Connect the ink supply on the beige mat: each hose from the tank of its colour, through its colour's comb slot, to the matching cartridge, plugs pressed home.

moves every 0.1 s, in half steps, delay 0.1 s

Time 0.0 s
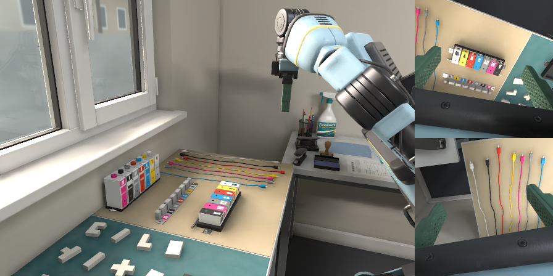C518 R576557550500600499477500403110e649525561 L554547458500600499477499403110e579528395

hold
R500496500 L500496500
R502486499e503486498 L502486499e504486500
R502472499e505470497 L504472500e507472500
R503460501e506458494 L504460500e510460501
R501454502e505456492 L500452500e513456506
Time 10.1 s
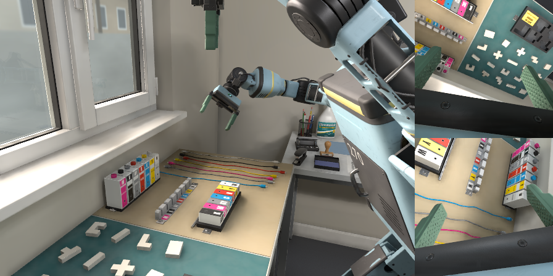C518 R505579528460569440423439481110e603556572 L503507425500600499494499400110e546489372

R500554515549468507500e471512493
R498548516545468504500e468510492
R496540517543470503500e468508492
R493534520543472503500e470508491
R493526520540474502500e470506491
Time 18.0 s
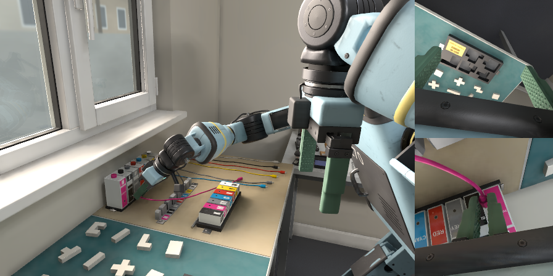C518 R444622461437576512466486407011e538576504 L539551344500600500493500400110e579528287

R492514492
hold
R501502502
hold
hold
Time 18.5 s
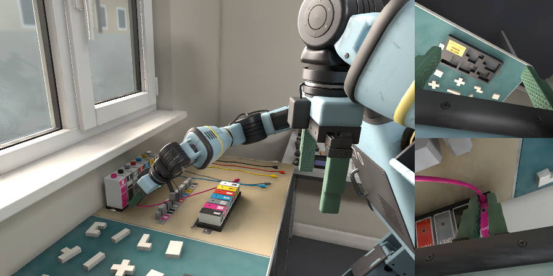C518 R442625458436576511467486407011e537575500 L539551344500600500493500400110e579529287

hold
R494498511
R488498518
R483498516
R482498508
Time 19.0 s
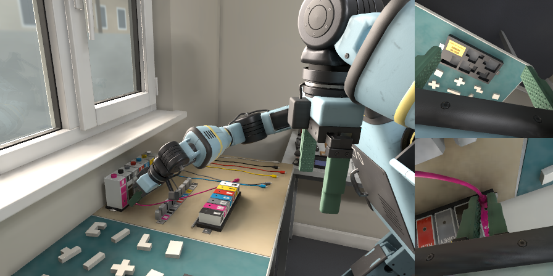C518 R441625460437576511467486407011e537575500 L539551344500600500493500400110e579529287

R483498505
R485498506
hold
hold
hold
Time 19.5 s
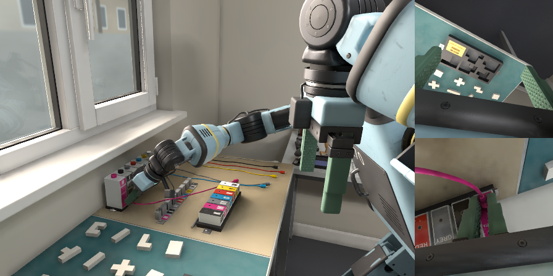C518 R438625461437577511467486407011e536573498 L539551344500600500493500400110e579529287

hold
hold
R489498505
R485498506
R482498508
R478498510
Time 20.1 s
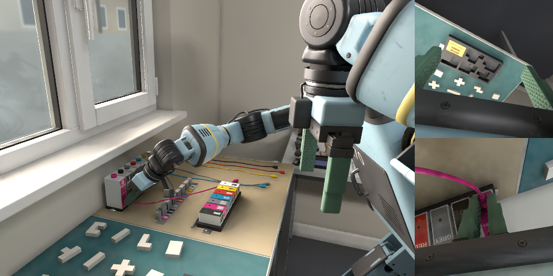C518 R437625462437577511467486407011e536573496 L539551344500600500493500400110e579529287

R483498507
hold
hold
R487498506
R493498505
R497498503
